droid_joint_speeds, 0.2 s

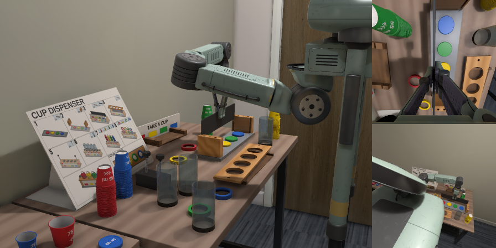R joints -22 103 81 110 75 94 3, 599 -260 128, 0 0 -100, -100 4 0, 3. Torso joints 619. Base. Camera 44 1181 507, 42 -87 -26, -90 -44 -1

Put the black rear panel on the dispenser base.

[0.00, -0.10, 0.14, 0.06, 0.14, -0.11, -0.02, 1.00, 0.000, 0.000, 0.000, 0.00]
